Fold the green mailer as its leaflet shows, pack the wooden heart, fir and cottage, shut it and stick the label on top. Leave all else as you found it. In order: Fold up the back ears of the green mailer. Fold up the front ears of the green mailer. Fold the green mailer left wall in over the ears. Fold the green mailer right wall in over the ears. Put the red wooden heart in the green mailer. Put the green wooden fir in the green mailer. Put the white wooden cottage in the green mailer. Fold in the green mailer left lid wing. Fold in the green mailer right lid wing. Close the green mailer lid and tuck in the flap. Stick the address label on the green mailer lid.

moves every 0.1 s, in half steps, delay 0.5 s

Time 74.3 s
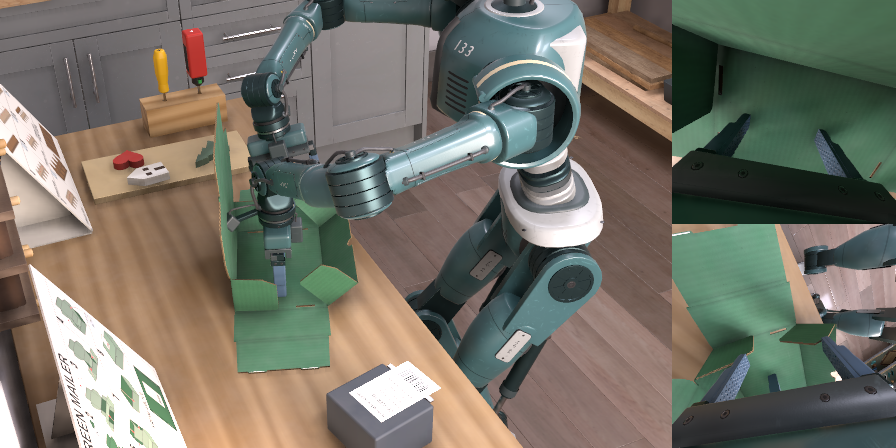C533 R470747649524596488597477508093e488680723 L466767608500600499494501600090e501682550

R484520492500502519481
R484522495499502531500
R488522492497504537484
R494522487500502526500
R500520481
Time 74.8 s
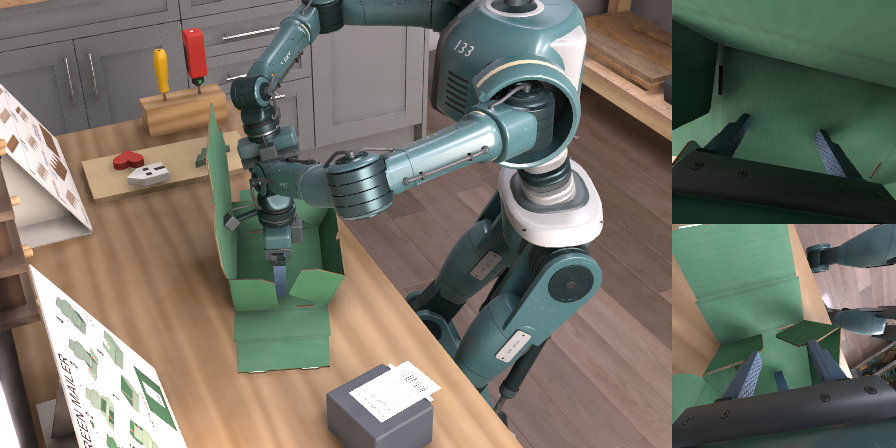C533 R466748648521597487598480508056e488680721 L466767608500600499494501600090e501682550

R502522482
R502524489
hold
hold
hold
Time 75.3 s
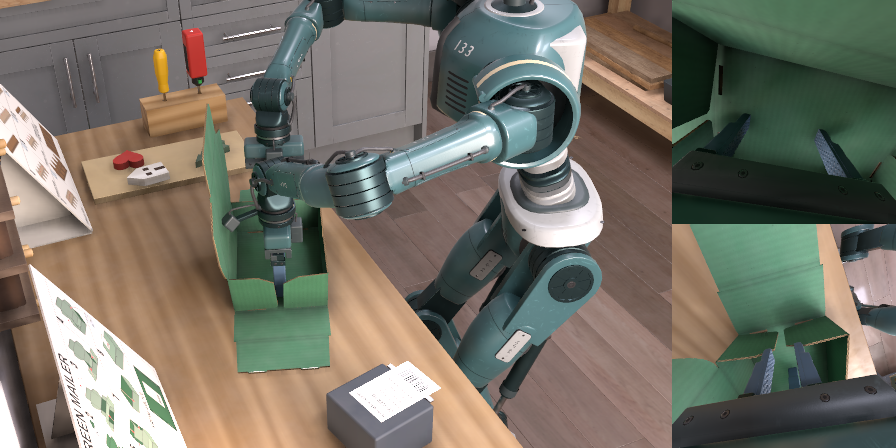C533 R463750645498599486600503506029e488678722 L466767608499600499494501600090e501682550

hold
hold
L502490497501500498460
L504454493501500498460
L501408488502500501460
L501390477500500500460
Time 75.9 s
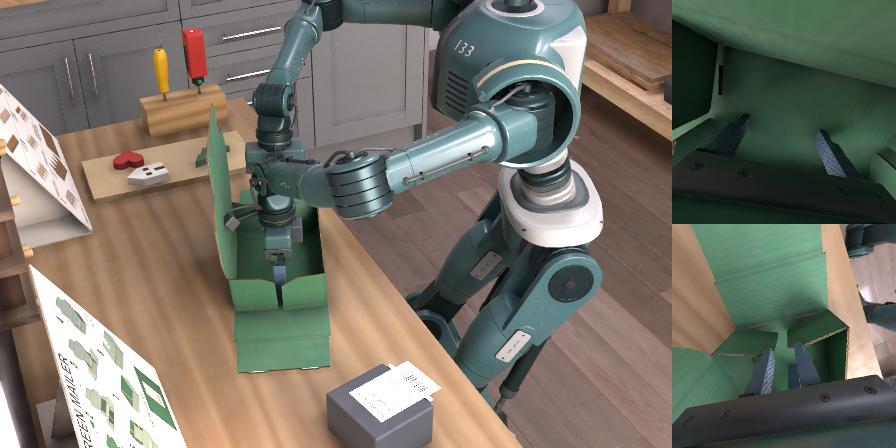C533 R463751642498599486600503506029e488679720 L466767608499600499494501600090e501682550

L505410441500500500460e540456450
L512444405500500500460e564466429
L517478384501500498460
L515496376499500497460
L510514372499500494467
L503530375500500493500
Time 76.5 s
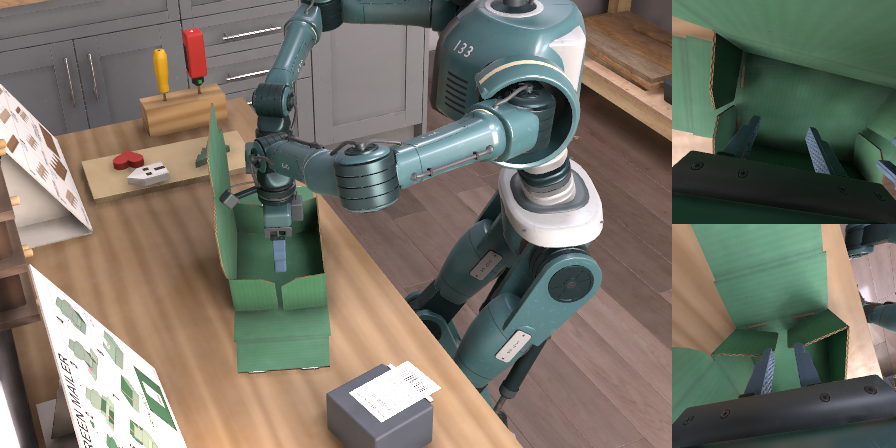C533 R463751642498599486600503506029e488679720 L467749604500600500494500600055e508672541

L498540379499498490500e546516470
L494546379499498490500e532514480
L493550383499500490500e519516489
L493556390498500492500e509518494
L495558435e496520502
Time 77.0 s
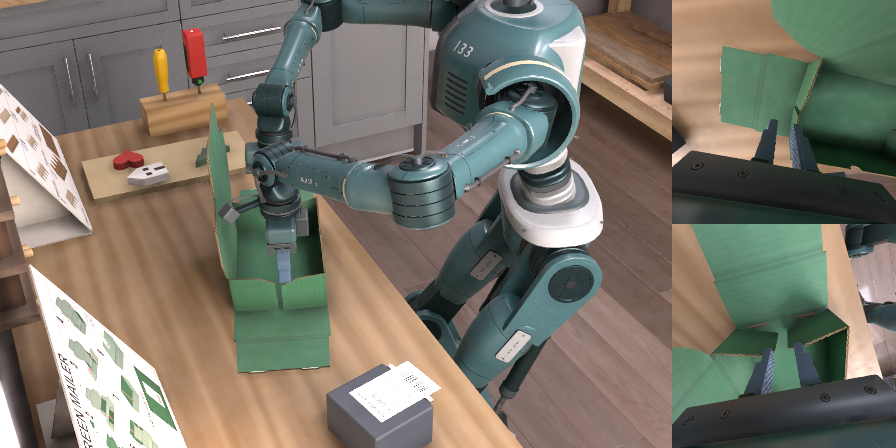C533 R463751642498599486600503506029e488679720 L471746573502600501494500600010e527673525

L496554473499500497500e488518507
L497534498e488510507
hold
L499502502
hold
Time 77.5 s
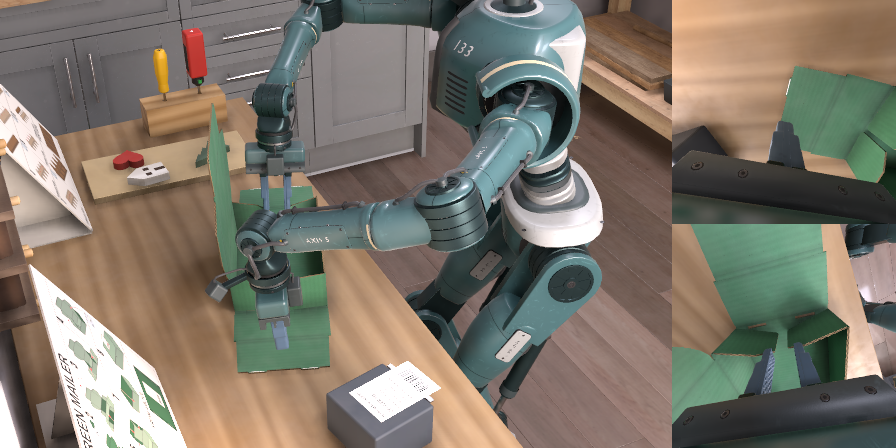C533 R463751642498599486600503506028e488679720 L470758543510599501493500600000e531678522

hold
hold
hold
L499514504
L500526507
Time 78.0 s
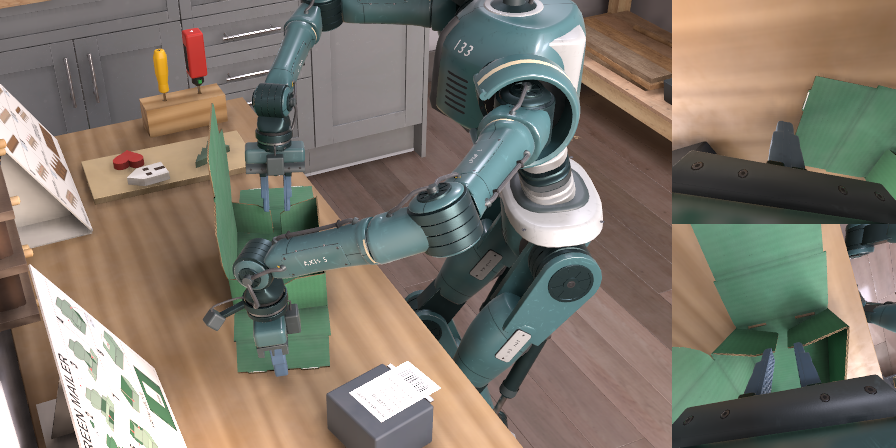C533 R463751642498599486600503506028e488679720 L470764541511599501493500600000e530679523

L500526507
L498516506499500502500
L499508509
L497508515
L497508519
L497506522503502502500
L499500516503502514500
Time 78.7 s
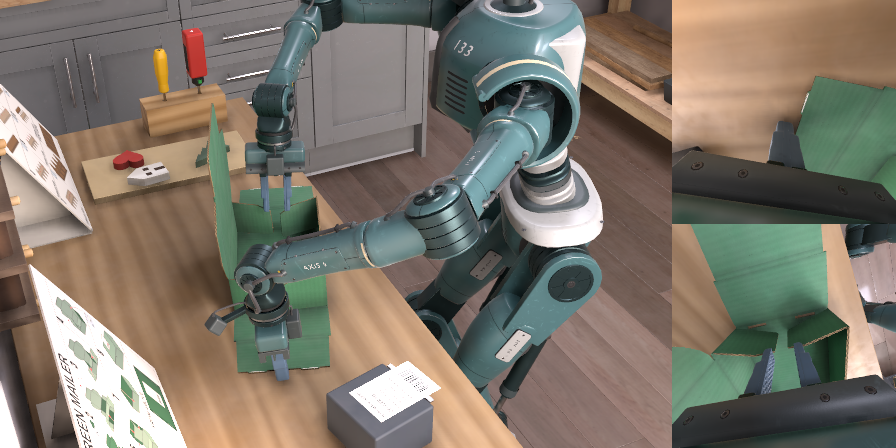C533 R463751642498599486600503506028e488679720 L470768543511599501493500600000e529680523

L499494509500500529500
L500486507500500536500
L499480509500500536500
L497468512500500526500
L496458517503502517500
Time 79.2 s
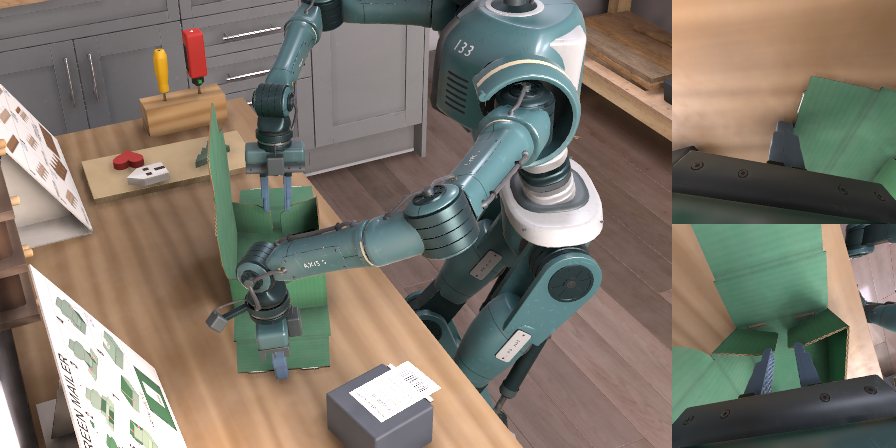C533 R463751642498599486600503506028e488679720 L470768545508600499493501600000e530680523

L497456522521504509500
L497460527537504505513
L495468530538504504500
L494470534528504502526
R500514507 L497460544512502501500
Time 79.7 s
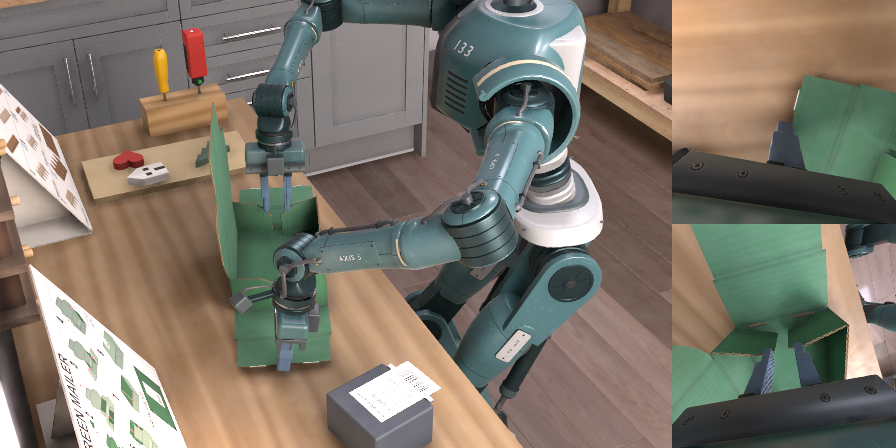C533 R463751642498599486600503506029e488679720 L470763546481598498493501600000e543679517

R501512513 L497444551497500501524
R501508517 L495442562491500499500
R501508517e501502510 L493450569491500499518e461478512
Re500500507 L494466575498500499500e457480515
R501510506 L494482578506500499517e458488516
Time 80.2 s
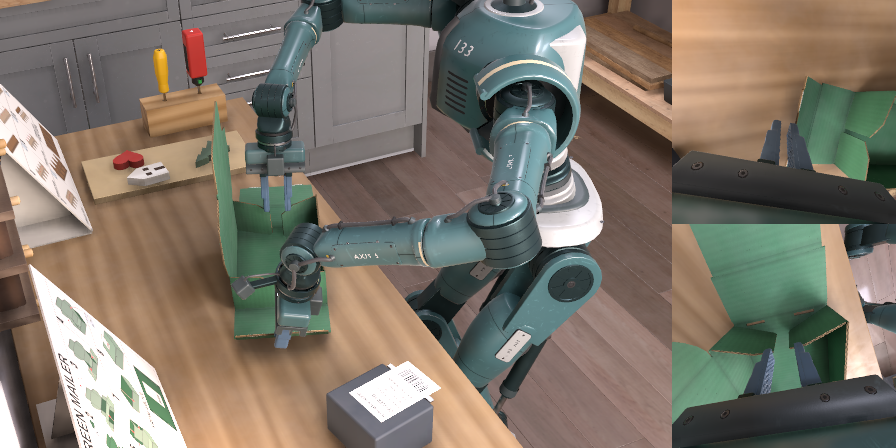C533 R463751642498599486600503506029e488679720 L469753552478595522496477597020e548678516

L494502575514502500500e468496512
L494516568521502502517e478508507
L495528559521502502500e480512508
L496534553513502502511
L497538541500500500500
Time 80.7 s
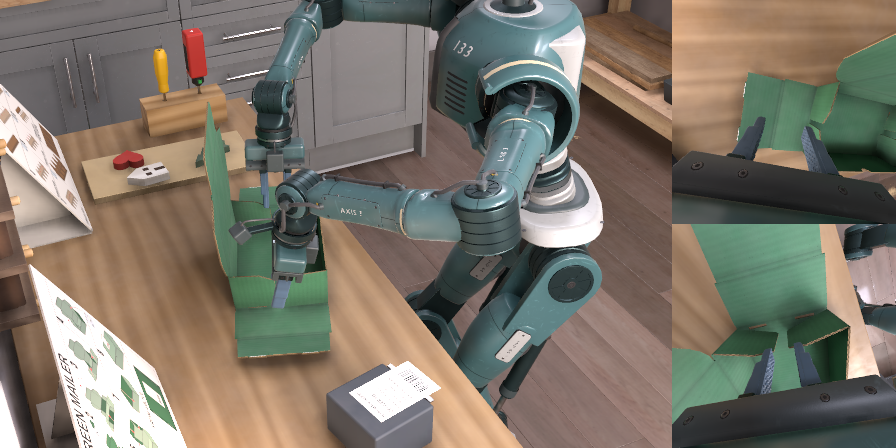C533 R463750645498599486600503506029e488678722 L468741570478596517495481598056e540674518

L497540529486498500490
L500542519472496498500
L502542511464496496478
L499540504462496496500
L499540497463496497481
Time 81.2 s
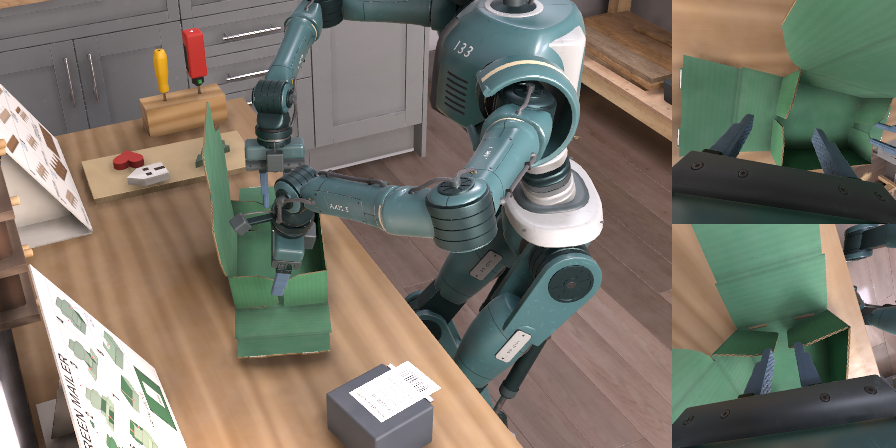C533 R463750645498599486600503506029e488678722 L467746586477593530497468595085e532676522

L500536493469496499500
L501530488476498501482
L497522486485500504500e484502513
L493516488496500509484e499498497
L493506493504500515500e513502484
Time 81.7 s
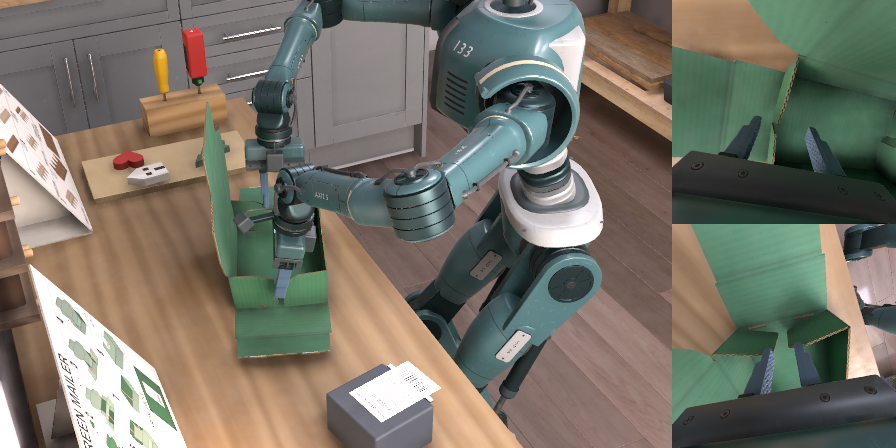C533 R463750645498599486600503506029e488678722 L467757590479598503494496600057e517677532

L492502494507502519486
L489500498508502520500
L490502501508502520495
L490502501508502520500
L491500499507502519500
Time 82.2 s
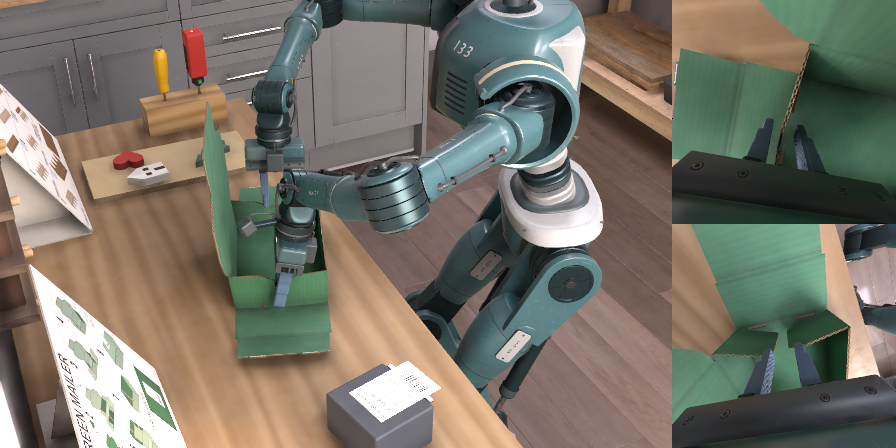C533 R463750645498599486600503506029e488678722 L466763587475596489492509599022e514678534

L494500498505502511500
hold
hold
hold
L499510497
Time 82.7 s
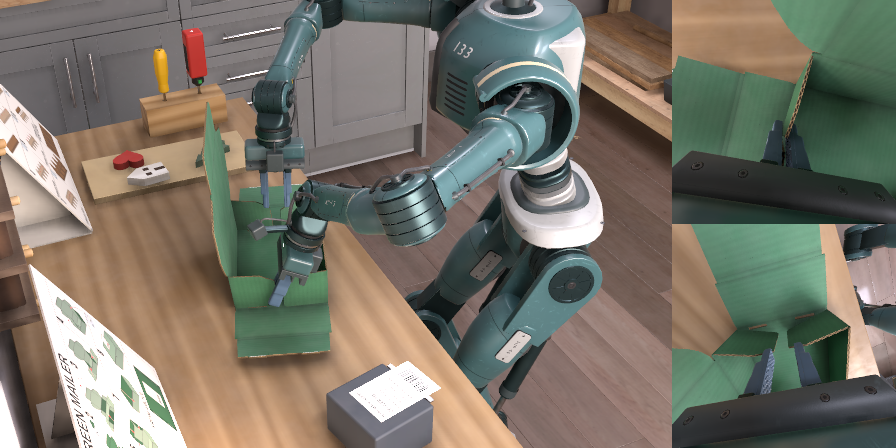C533 R463750645498599486600503506029e488678722 L464763586457590496493501600007e520681529

L498520496
L499524497
L500524500
L500522500
L500530500500500500500
hold
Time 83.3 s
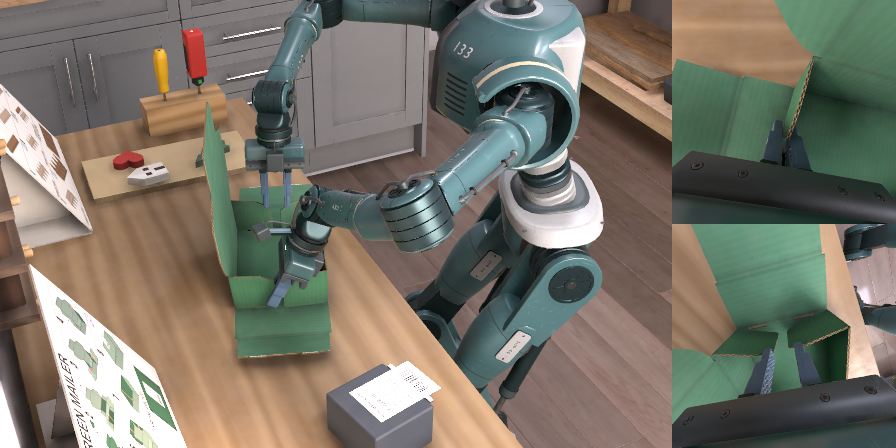C533 R463750645498599486600503506029e488678722 L463765586455589498493499600007e521682529

R502512501
hold
hold
R502508501
R502506501 L500532500
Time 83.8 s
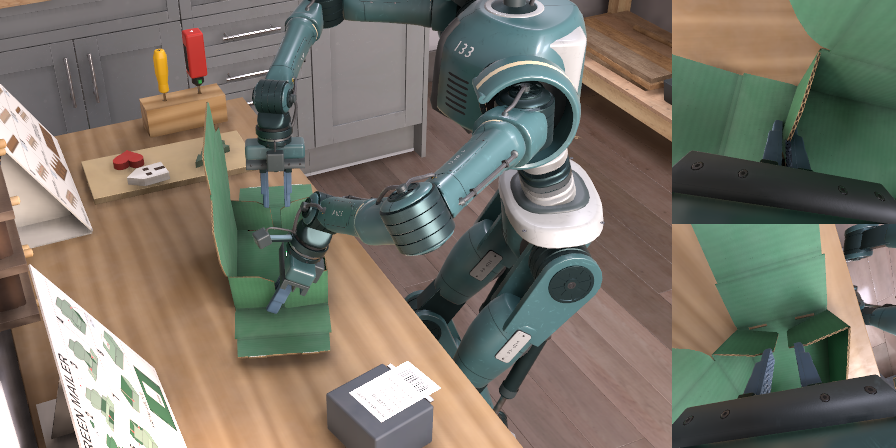C533 R463750645498599486600503506029e488678722 L463766586454589498493499600007e521683529

L499538497
R502506501 L499544494
L500546493
hold
hold
R500508500
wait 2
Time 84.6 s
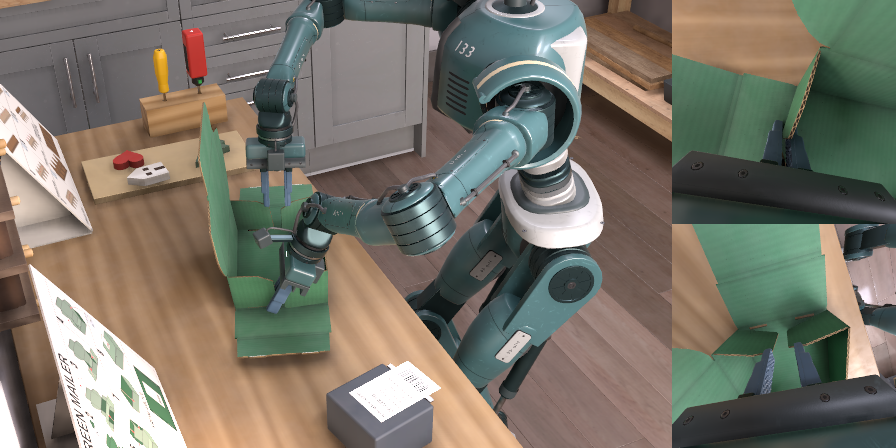C533 R463750645497599486600504506029e488678722 L463766586454589498494499600007e521683529

R501510498 L500526493499498497525e495502504
R499512497 L500508493
R501514496 L500498493
R501516498 L498484492499500502511
L498458499
R501514503 L500438500
Re498506496 L502416497499500497500e519458486
L504406483500500493470e526452486
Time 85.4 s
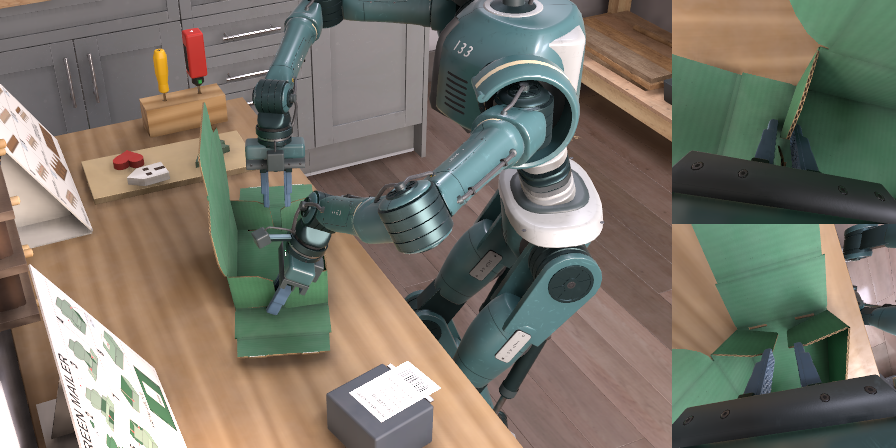C533 R463750645498599486600503506029e488678722 L463766585455589497493499600028e521682529

L513428451500500478500
L525464416500500467500
L524500398501500469500
L516526396502500479500
L509544396501500488500
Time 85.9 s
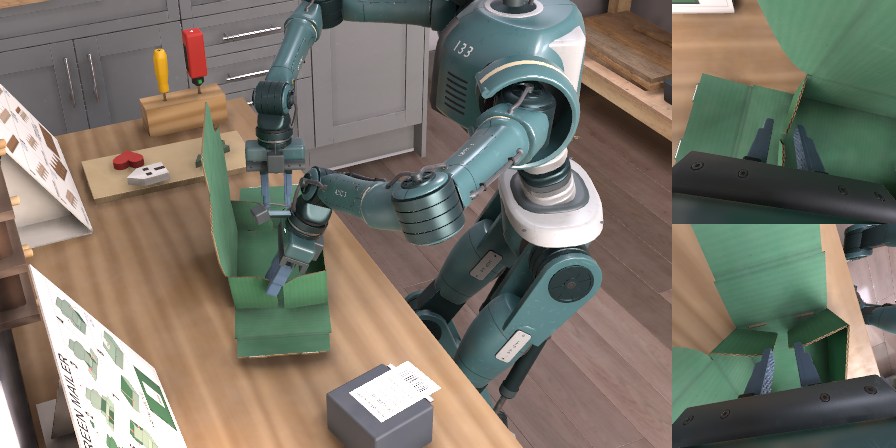C533 R463750644498599486600503506029e488678722 L464748583456590498493499600021e526674525

L507550399500500493500
L505560410499500494500
L504570426e511512498
L503568456e496510502
L501554484e486508503
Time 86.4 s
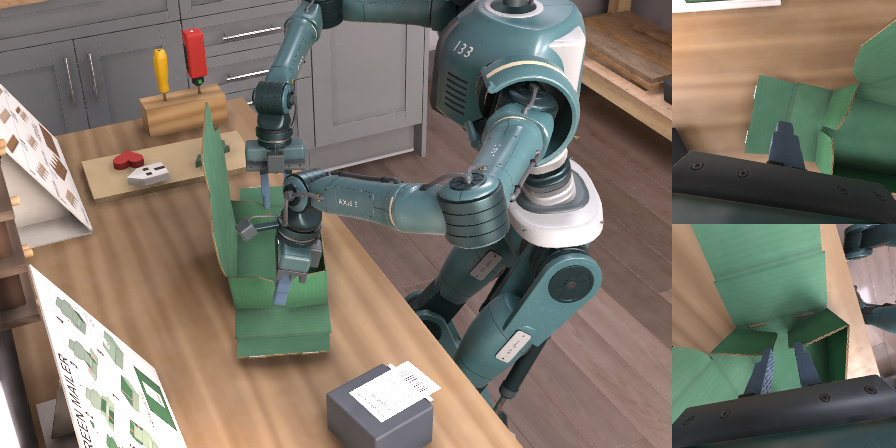C533 R463750644498599486600503506029e488678722 L469748558476597499493499600000e541674518

L498532499
hold
hold
hold
hold
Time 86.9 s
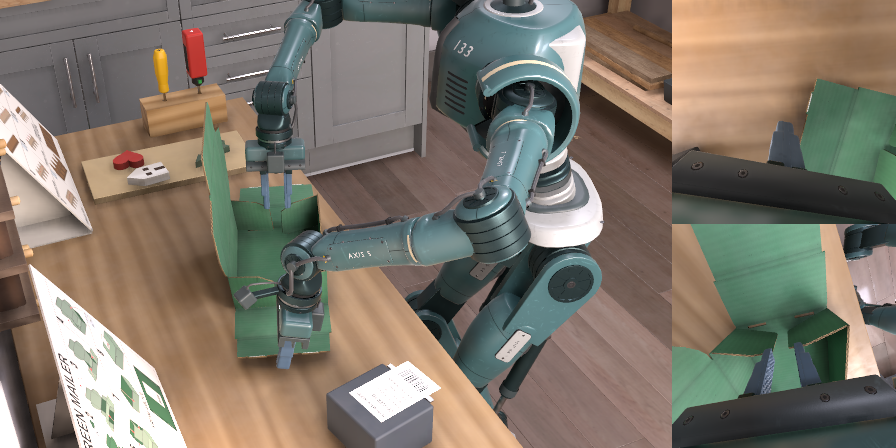C533 R463750644498599486600503506029e488678722 L470764543479598499493500600000e544677517

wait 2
L497506515501498498500
L498510528
L500504526
L498494518
L497478515506502499500
L496464517513502499500
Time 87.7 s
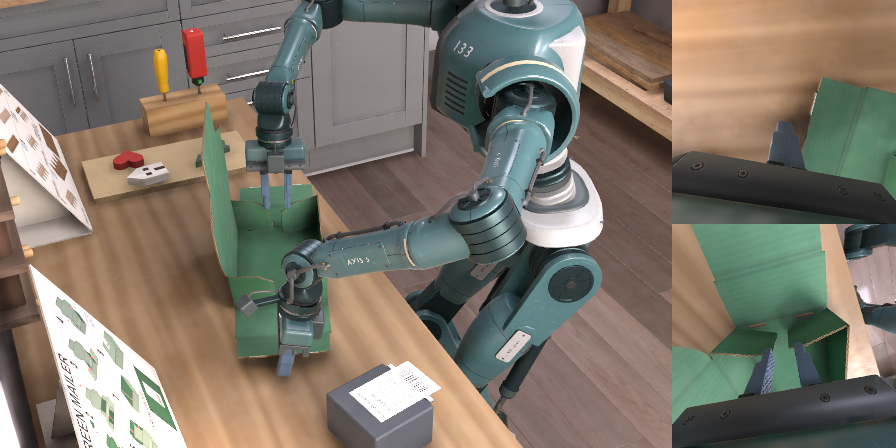C533 R463750644498599486600503506029e488678722 L470766543479598498493500600000e542678517

L497460519525502502500
L497462522537504503513
L497468527544506503500
L496474536545504504525
L494474546543504504500
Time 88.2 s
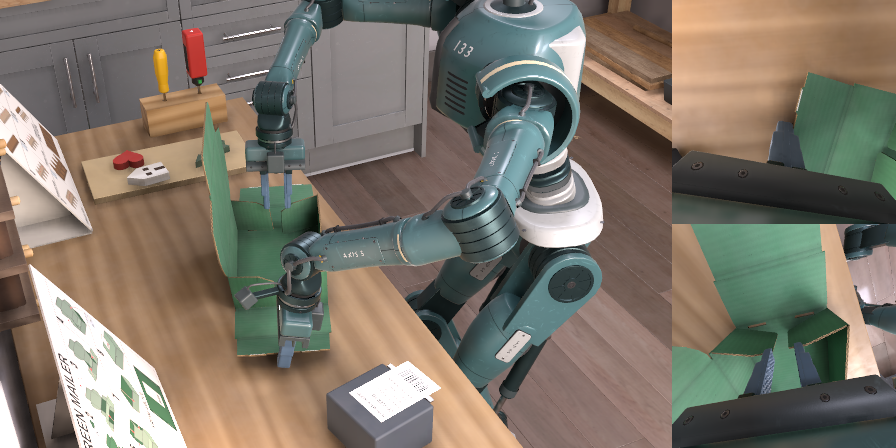C533 R463750644498599486600503506029e488678721 L470763549480598501493497600000e542677517

L492472555538504504520
L492476562534504503500
L492484567529502503517
L492494567523502501500e478500505
L493500565516502501516
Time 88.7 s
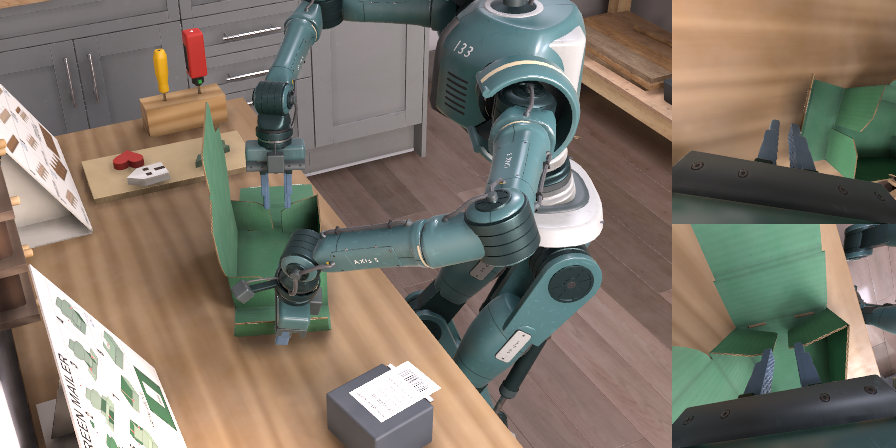C533 R463750644498599486600503506029e488678722 L469754556477591536497463593023e549678515

L494504560
L496506557496500499508
L497504551485498497500
L497504548478498497495
L498506542471498497500
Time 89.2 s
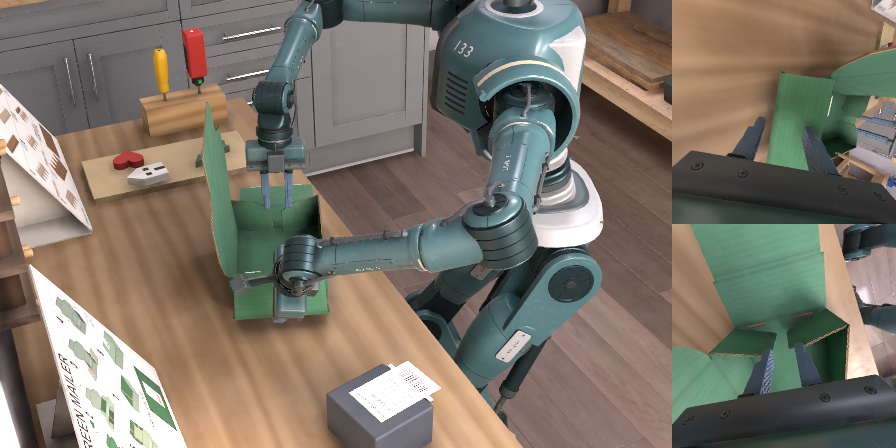C533 R463750644498599486600503506029e488678721 L467750572477578559500440580056e545679517

L500510536464498496489e444466527
L500518529457496496500e431462539
L500526522450494496495
L500534507448494495500e423488555
L502546494448494495490e431504553
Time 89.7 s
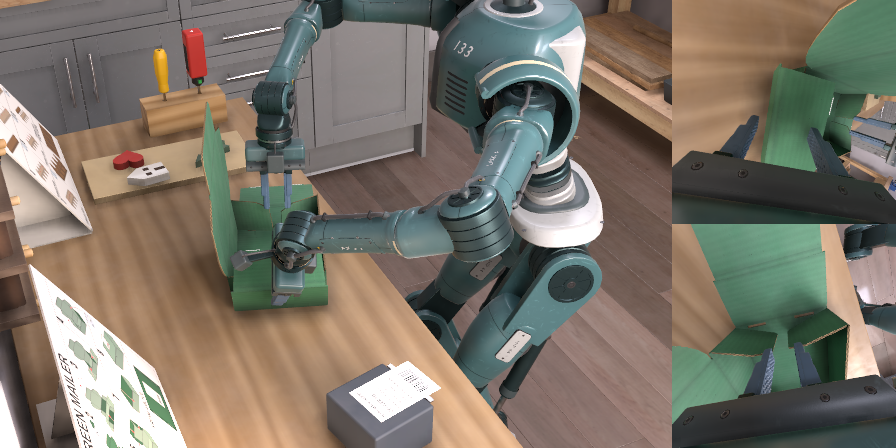C533 R463750644498599486600503506029e488678721 L466750586477583550499448585064e536676520

L501552484454494494500
L500540486463494497490
L496528488478496505500
L495522489491500511488e495520504
L493514493500502514500
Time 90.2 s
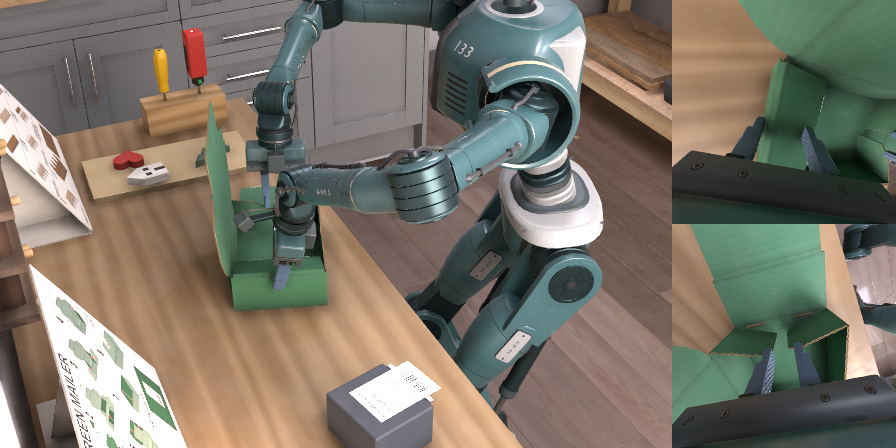C533 R464750644498599486600503506029e488678721 L467755592478597512495487599048e517670532

L490510493505502518490
L487510494506500521490
L486510496506500521490
L486510496504500519491
L488510497504500519500
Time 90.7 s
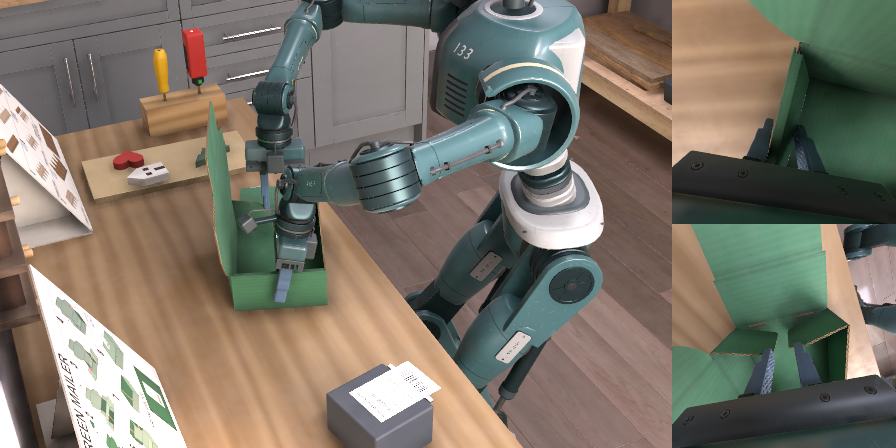C533 R463750644498599486600503506029e488679722 L466762589475596490492508599025e512673537

L491508499501498513497
hold
hold
L495516497
L495526497
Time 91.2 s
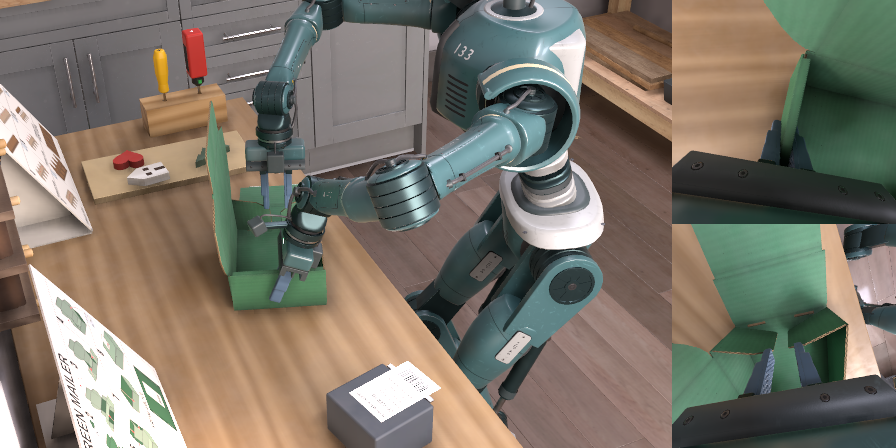C533 R463750644498599486600503506029e488679722 L464763589459591497493500600009e517676532

L496536495
L496544495502500501500
L496550495503498499505
L499552494
L499544494
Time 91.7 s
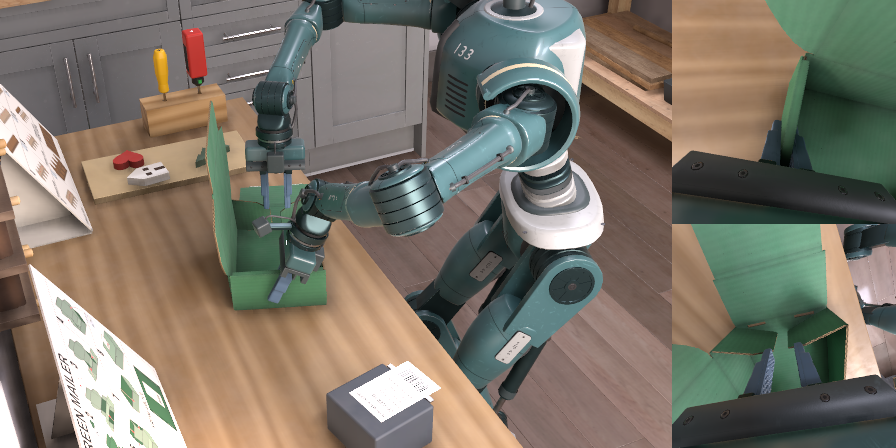C533 R463750644498599486600503506029e488679722 L464763588455589497493500600009e517677532

hold
hold
hold
R494510520
R490504537501496498471
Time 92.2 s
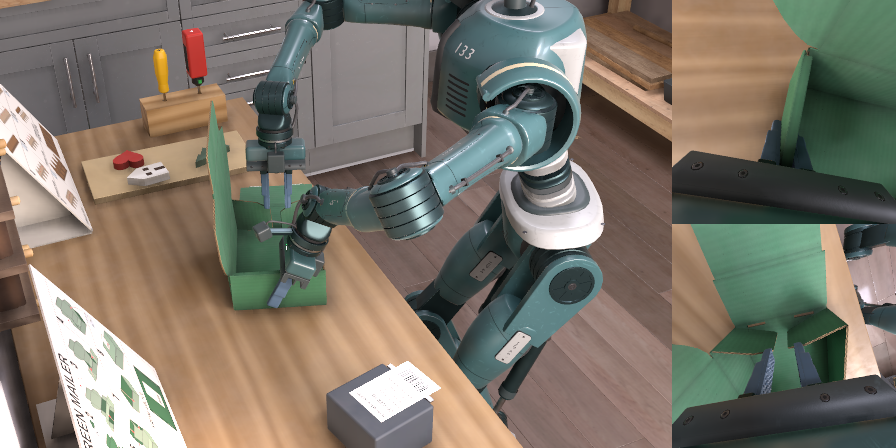C533 R463750644498599486600503506029e488679722 L463765588455589497493500600010e517679532

R489486546502492497500
R491468539502482497500
R495466540503462499500
R500486550505444503500
R500498555507434504500
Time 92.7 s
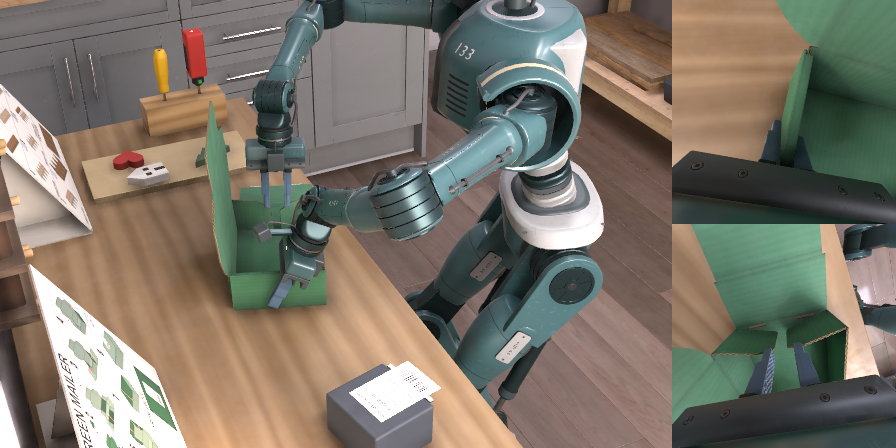C533 R463750648498599486600503507023e489679725 L463765588455589497493499600009e517679532

R498504554506432506500
R498510554504434505500
R495516559505434503500
R491522564504432501500
R488526569503432495500
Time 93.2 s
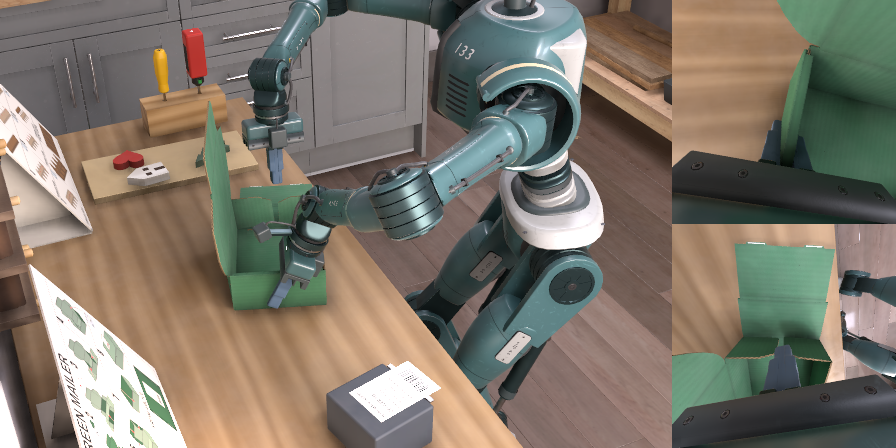C533 R463744661501599489590504544000e492676734 L463765588455589497493499600009e517679532

R488532573504432493500e518510531
R486536575502432494500e516508530
R484542576502432494500
R484548568502436494500
R487552544503456495500
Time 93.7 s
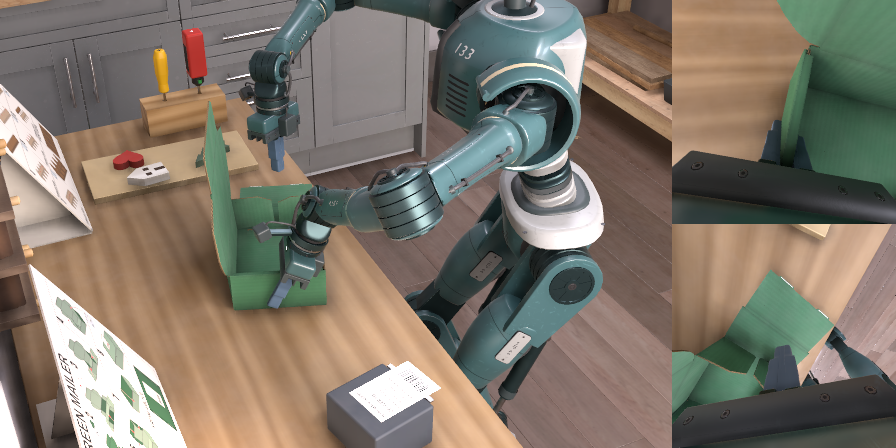C533 R462748677504600494548503588000e497678744 L463765588455589497493499600009e517679532

R493552514502480497500
R496536499
hold
hold
hold
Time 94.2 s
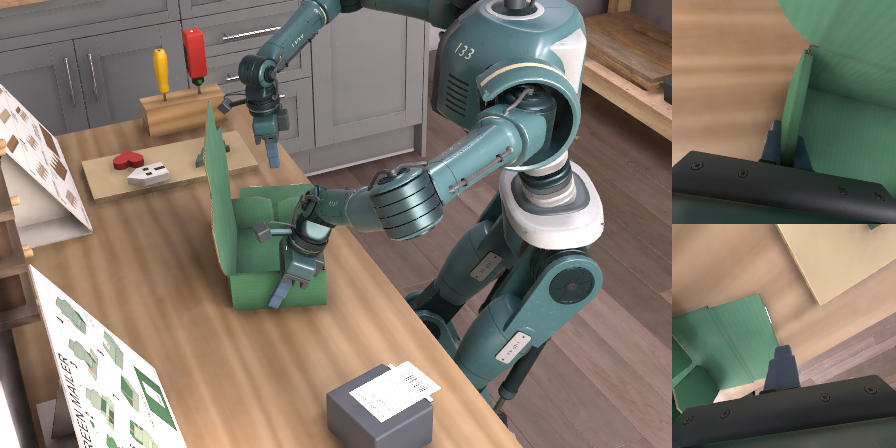C533 R459759695510599500495500600000e500682750 L463765588455589497493499600009e517679532

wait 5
R493504496
hold
hold
R496504499
hold
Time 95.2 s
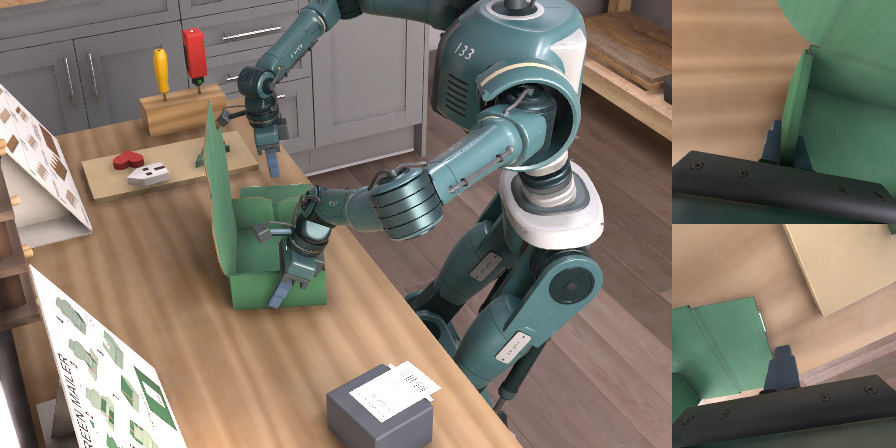C533 R459763695511599501492500600000e500684749 L463765588455589497493499600009e517679532

hold
R498514499500502500500
R499526497
R499528497500502500500
R499520494
R498512492
R498510484
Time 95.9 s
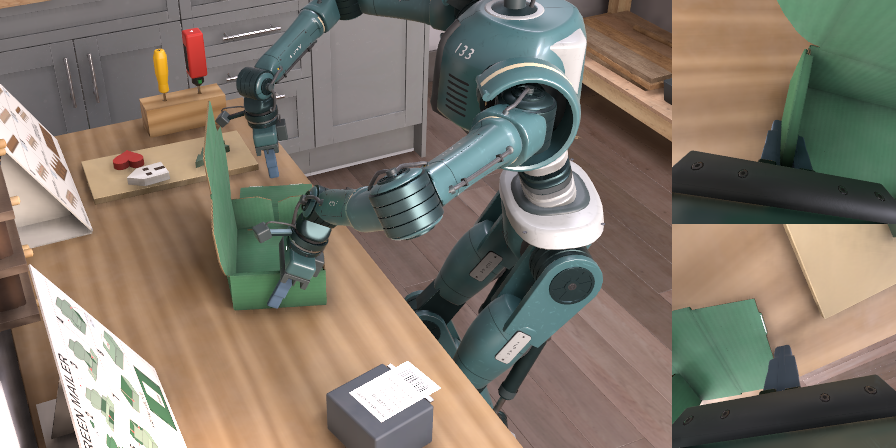C533 R458764695511599501493500600000e499685748 L463765588455589497493499600009e517679532

R499510480
R498508477
R499504483498500511500
R499498487497498527500
R498490492496498536500
